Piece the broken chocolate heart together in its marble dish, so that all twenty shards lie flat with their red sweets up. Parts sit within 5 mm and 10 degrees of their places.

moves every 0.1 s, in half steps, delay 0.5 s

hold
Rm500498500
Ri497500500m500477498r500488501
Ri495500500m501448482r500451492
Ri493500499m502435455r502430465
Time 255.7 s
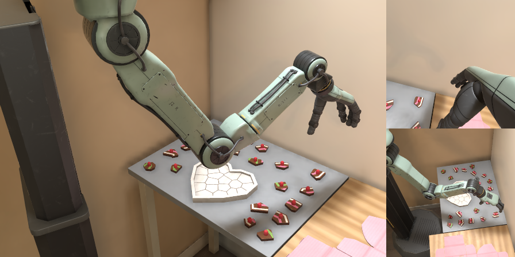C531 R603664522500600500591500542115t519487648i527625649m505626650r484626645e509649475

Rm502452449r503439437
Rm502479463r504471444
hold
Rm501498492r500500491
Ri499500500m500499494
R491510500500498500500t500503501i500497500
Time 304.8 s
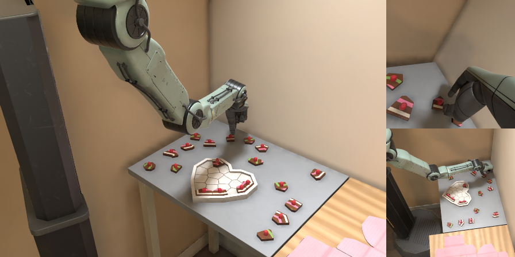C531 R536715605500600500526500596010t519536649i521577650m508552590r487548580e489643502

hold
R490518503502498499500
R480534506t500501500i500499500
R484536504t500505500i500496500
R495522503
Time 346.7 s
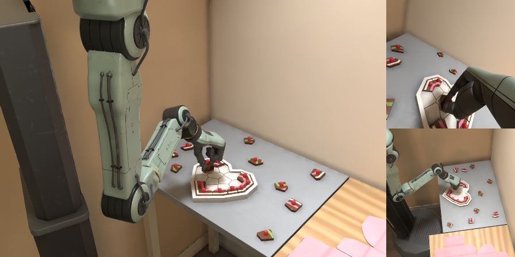C531 R513709535499600500591501542001t519542648i522569650m508554576r487552567e454663441

R510506497499502498500
R502502499499502498500
hold
hold
R502512499499504498500
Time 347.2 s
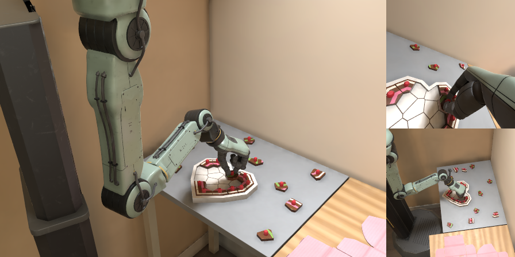C531 R530711528499600500597501525001t519542648i522569650m508554576r487552567e454663445

R503522501499506498500
R501524502500504500500
R502520499
R504514495500498500500
R509508495502496499500t501508498i501492498
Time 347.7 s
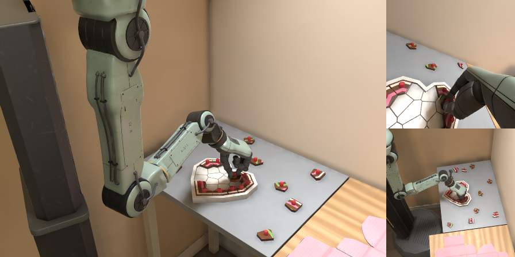C531 R530712528500600500597500524001t519542648i522569650m508554576r487552567e454663446

R505504497t500503499i500497499
Rt500499500i500501500
hold
R500498500t500499500i500501500
Ri500501500
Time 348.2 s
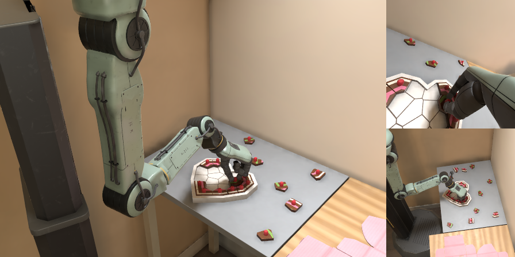C531 R531717528500600500597500523001t519542648i522569650m508554576r487552567e454663446

R500498500t500497500i499503500
Rt500495500i499507500m500499503r500498503
Rt500496500i499506500m500499504r500497507
Rm500498509r500497508
R500498500m500499505r500498508
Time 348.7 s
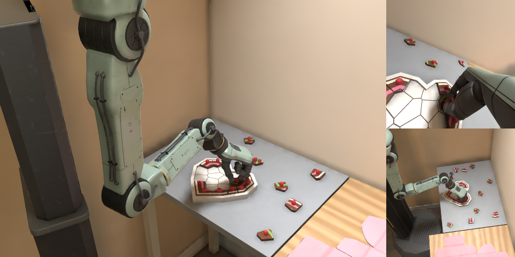C531 R532718527500600500597500523004t519540649i522570651m508554576r487552567e454663445

R500482500
R503468501m500500503r500500503
R517472502498504501500r500500502
R536482504498510501500
R563492508500516500500m500500503
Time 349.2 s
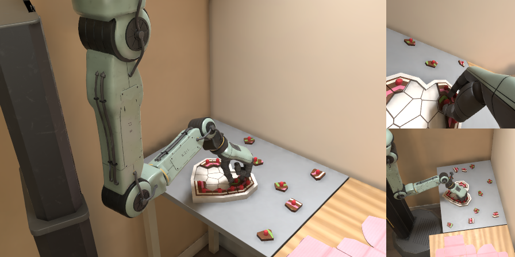C531 R532718527500600500597500523011t519535649i521577651m508553581r487549574e454663445

R585498512500522500500
R597500513500526500500m499500503
R599500514500526500500
R599498514499526498500
R599498514499526498500
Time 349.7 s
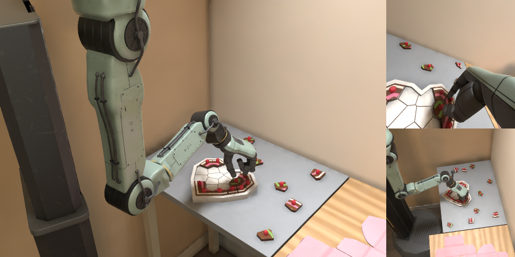C531 R536712528500600500598500520010t519535649i521577651m508552586r487548579e456663449

R599500514499526498500
R599500514499528498500
R599498514501528497500
R598498515501526497500
R590504512499522498500
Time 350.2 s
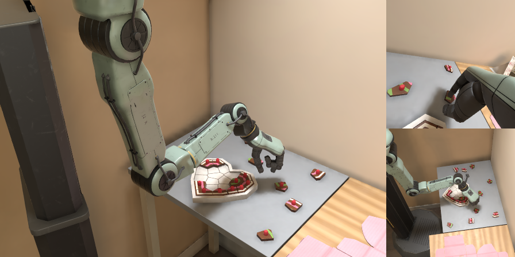C531 R564712532499600500600501494010t519535649i521577651m508552589r487548580e476661470

R581508513499520498500
R564512510499518498500
R547512508501514497500
R527510504
R513506503502502499500
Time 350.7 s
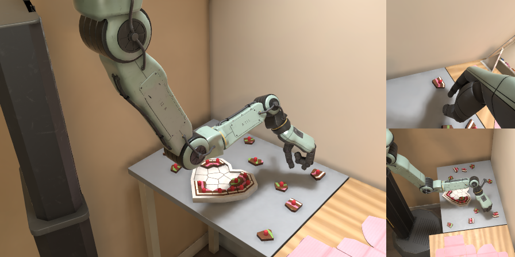C531 R591712535499600500595501469010t519535649i521577651m508552590r487548580e498650486

R503502501500502500500
hold
R500500500
hold
hold
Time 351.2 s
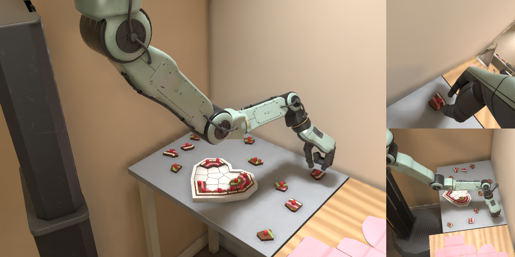C531 R605715537500600500591500458010t519535649i521577651m508552590r487548580e510641493

R505518511
R510534520t500502500i500497500e524478524
R506532517t501505500i501493500e519482519
R501522506e509490509
R500510500t500504500i501493500
R499504498t500504500i501493500
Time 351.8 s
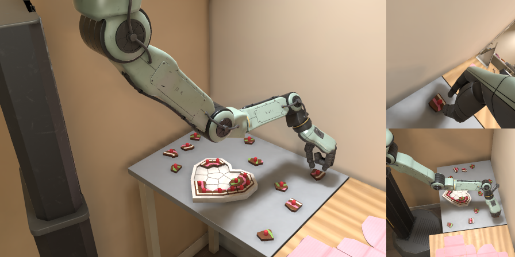C531 R605715538500600500591500458010t519535649i521577651m508552590r487548580e511639495

Rt500499500i501493500
Rt500502499i500496498
Rt501507498i501493497m500500498r500500498
Rt501513497i501492496m501500496r500500496
hold
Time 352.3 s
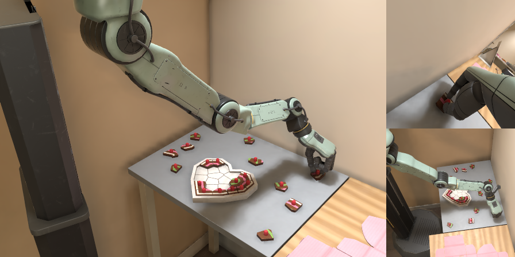C531 R607722540500600500591500458002t520540649i522570651m507552590r487548580e514636498

R499492498t501512497i501490497m500500496r500500496e499492498
R500476500i502489497m500500496r500500497e499476498
R501458502t501507498i501492497m500500496r500500497e497466499
R500448500t501504499i501495498m500500496r500501497e495466496
R499456498e496464497
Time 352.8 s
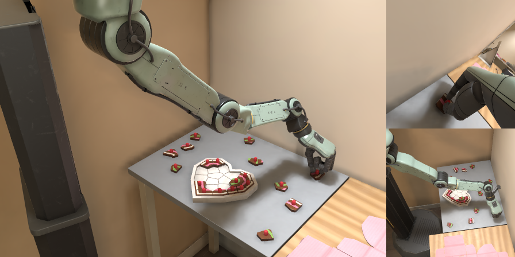C531 R607722540500600500591500458000t519540649i522568650m508552587r487548577e514636498

R499462498m500501498r500502498e500462500
R500464500r500501500e500460500
R501466502e501458502
R500478500e505458504
R500492500
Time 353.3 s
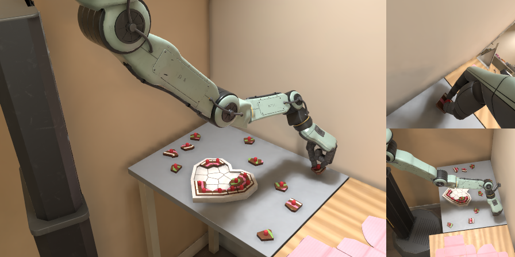C531 R607712540500600500591500458001t519540649i522568650m508552581r487549572e513628497

hold
hold
hold
hold
R489500501500490500500
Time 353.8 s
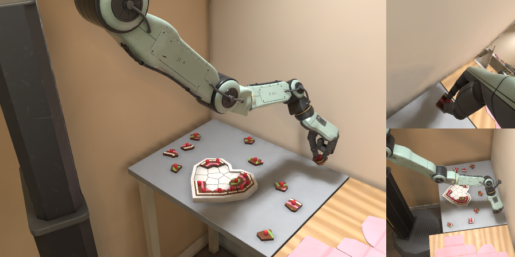C531 R606705540500600500591500458001t519540649i522568650m508553580r487550571e514619498

R479500502500478500500
R467502501500468500500t502506499m500500501
R460500500502458499500t502505499
R451502501502450499500t502506498i501494498
R447502502500446500500t502507498i501493498m500500499r500500499
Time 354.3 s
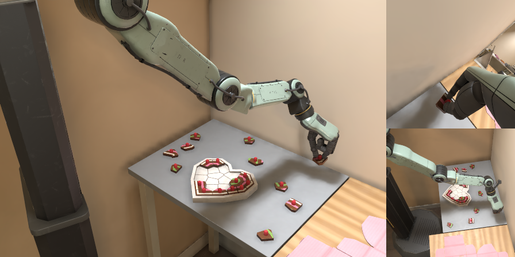C531 R606704540500600500591500459001t519540649i522568650m508553580r487550572e513620497

R447502502500446500500t501508498i501492498m500500498r500501498
R447502502503446501500t501509497i501491497m500500497r500501497
R447502502501444502500t501510497i501490497m500501497
R448502504500444500500t502511497i502489497r500501498
R448504504503446501500m500501498
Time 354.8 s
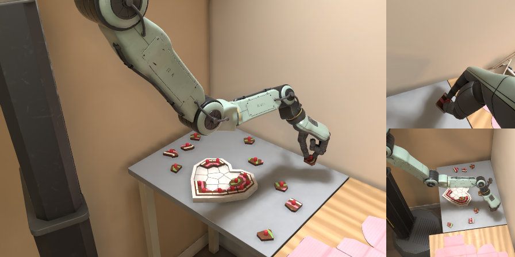C531 R595705541500600500600500495001t520540649i522568650m508553581r487550572e497635483

R447504502501446502500m500500499
R447502502501444502500
R447502502501444502500
R447504502501444502500
R445504503501444502500
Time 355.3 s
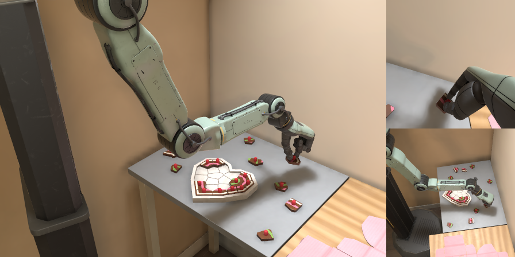C531 R581705542501600500588500547001t520541648i522568651m508554577r487552568e486641472

R448502504501446502500
R448504504500446504500
R446504505500444504500
R446504505499444503500
R447504502499444503500
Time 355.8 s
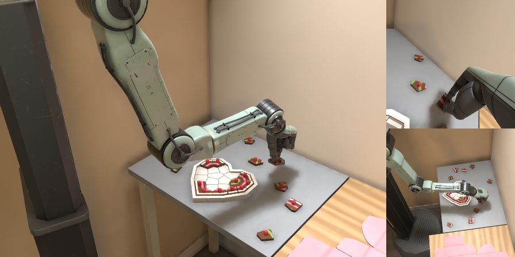C531 R566706543501600500553500585001t520541649i522568651m508554576r487552568e481643467

R447502502499444503500
R445502503499444503500
R445502503499444503500
R448502504499446503500
R446504505499444503500
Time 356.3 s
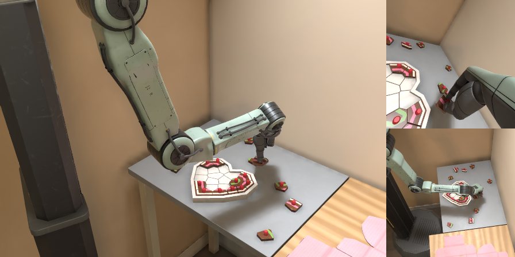C531 R553707544501600500508500600001t520541649i522568651m508554576r487552568e482643467

R445504503499444503500
R447502502497446504500
R448502504497446504500
R445502503499444503500
R445502503498444501500
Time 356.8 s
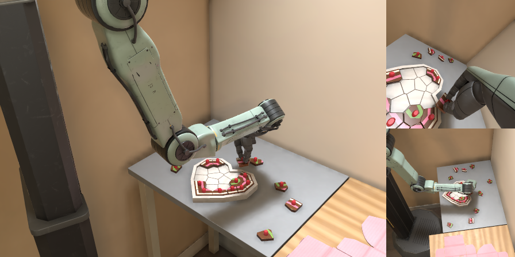C531 R536707545501600501451500587001t520541649i522568651m508554576r487552568e485642472

R447502502498444501500
R448502504498444501500
R445502503499446503500
R450504503498450501500
R454508503498452501500
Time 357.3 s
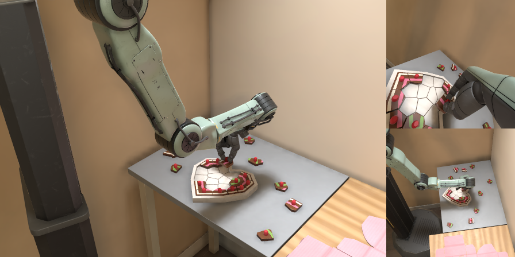C531 R523708546500600501416500555001t520541649i522568651m508554576r487552568e487640477

R463510503500462500500
R473512500500474500500
R484510499499484503500t502509497i501492497
R494506501t502508498
R498502501500498500500t502505499i500496499
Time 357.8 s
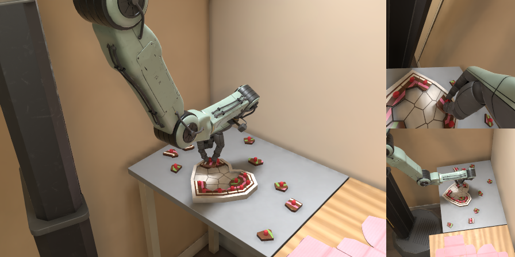C531 R508709547500600500400500506001t520541649i522568651m508554576r487552568e485639484

R500500500m500499502r500499502
Rm500499503
Ri501495498m500499503r500499503
hold
hold
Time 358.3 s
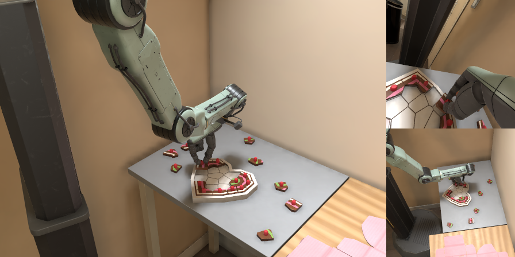C531 R502712547500600500402499483001t520541649i522568651m508554576r487552568e484638488

R500504500500492500500
R502508499500484500500t500505499m500500501r500499501
R502512499500488500500
R500516500
R500518500
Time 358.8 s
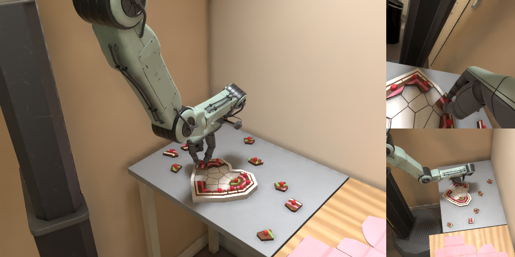C531 R502712547500600500402500482001t521540649i522568651m508553579r487551571e483638488

R500518500
R497512504500498500500
R497506508t500504499i500496499
R499504507502498499500t500501500i500499500
R498504501t500499500i500501500
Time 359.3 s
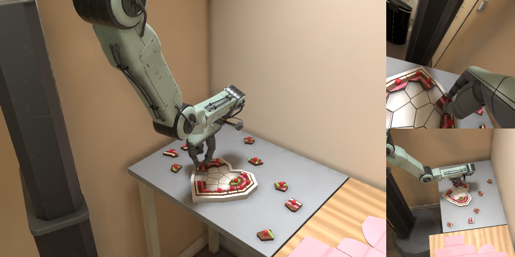C531 R502715547500600500403500474001t521540649i522569651m508553580r487550572e484636491

R499500498500500500500
R500496500t500499500i500501500
R500496500t500499500i500501500
Rt500497500i500503500
Rt500494500i499507500m500500502r500499502
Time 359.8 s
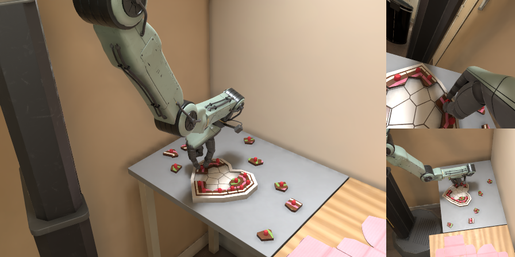C531 R501718548500600500404500473002t521540649i521569651m508553580r487550572e485635492

Rt500496500m500499506r500499505
Rt499499500m500499506r500499506
Rm500500506r500500505
R500488500i500500499m500500503r500500503
R500470500m500500503r500500502
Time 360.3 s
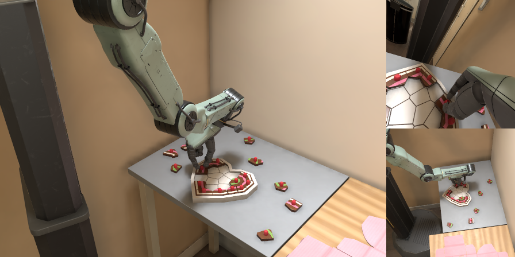C531 R501717548500600500404500473005t520538649i522571651m508553580r487550572e485636492

R493470508500506500500
R484480522500514500500
R471490540500526500500
R459496557500538500500
R451500566500546500500
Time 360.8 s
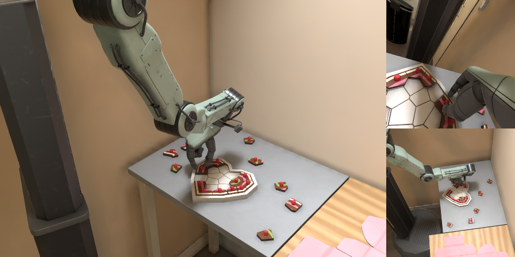C531 R501715548500600500404500473010t520535649i521577650m508552588r487549579e484636491

R446500570501550502500
R446500570501550502500
R448500569503550501500
R449504567503548501500
R451510561503544501500
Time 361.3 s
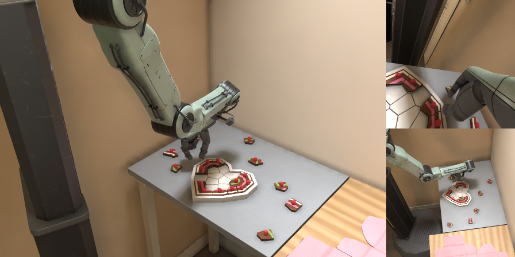C531 R494711558501600499400500496010t520535649i521577650m508552589r487549580e481637492

R462512549502536499500
R474514536502528499500
R484512522503516501500
R494506510503508501500
R497502504
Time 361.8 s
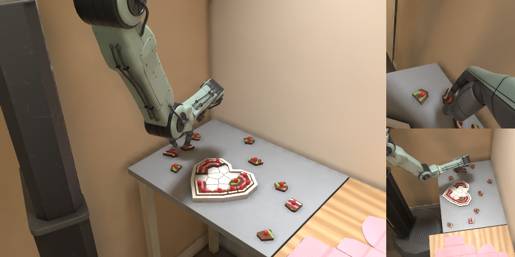C531 R481712576500600499407500538010t520535649i521577650m508552589r487549580e477637493

hold
hold
R495518491
R489534483t500503499
R491534487t500507499i500496500
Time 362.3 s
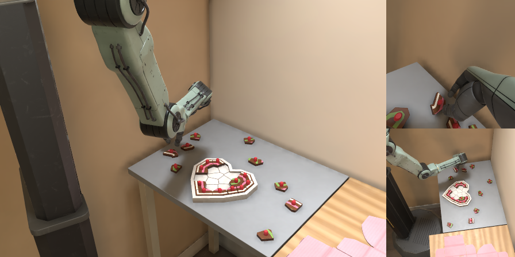C531 R474715584500600499418500557010t519535649i521577650m508552590r487549580e474638493

R498522496502500499500t500506500
R500512500t500504500
R500506500t500503500i500496500
Rt500504500
Ri501496500
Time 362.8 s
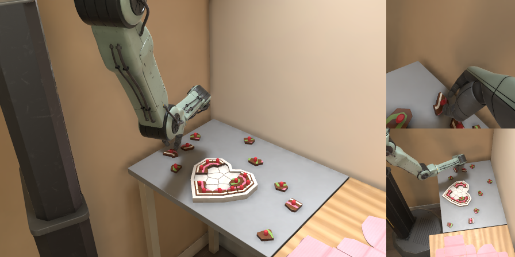C531 R473719583500600500418500557010t520536649i521577650m508552590r487549580e473638492

Rt500502499i500498499
Rt501505498i501494498m500500498r500500498
Rt501509497i501491497m500499496r500500496
R500496500
R499488498t501510497i502491497m500500496r500500496
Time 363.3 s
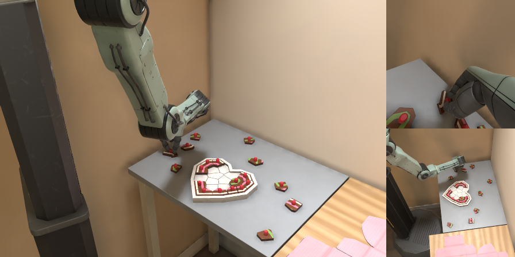C531 R472722582500600500418500557001t520542649i521572650m508552590r487549580e473638492

R500476500m500500496r500500497
R502466499500502500500m500500496r500500497
R507460496500508500500m500500496r500501497
R513462491500518500500
R522468482500534500500m500500496r500501497
R530472476500546500500
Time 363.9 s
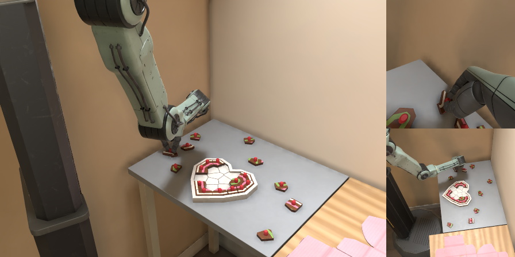C531 R472720582500600500418500557000t520543648i522571650m508552585r487549575e473639491

R536484470500550500500m500501497r500501497
R537494472500552500500
R537500472500554500500
R538502474500554500500m500502499r500501499
R537502472500554500500
